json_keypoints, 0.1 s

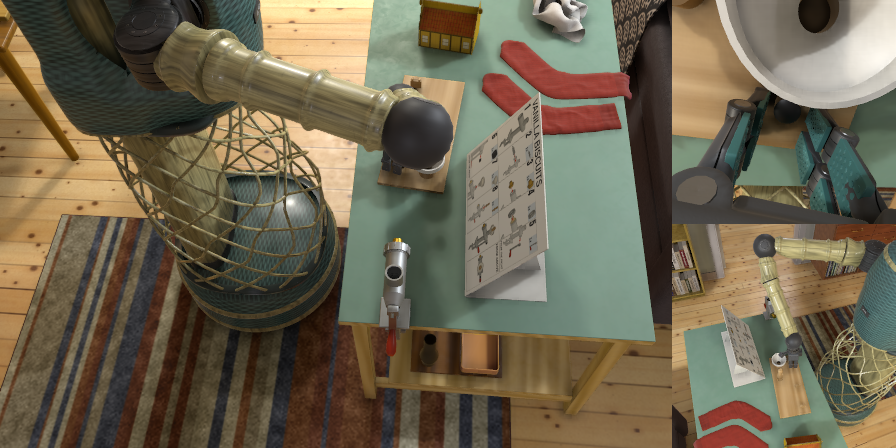R 491 -69 30, -7 2 -100, -30 -95 0, 37. Base. Camera 568 -1109 1489, -12 50 -86, 99 9 -9
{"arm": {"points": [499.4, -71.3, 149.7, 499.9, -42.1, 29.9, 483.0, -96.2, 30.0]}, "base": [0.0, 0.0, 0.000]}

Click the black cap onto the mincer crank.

{"arm": {"points": [499.2, -70.9, 149.6, 494.1, -59.1, 29.8, 488.1, -78.3, 29.9]}}
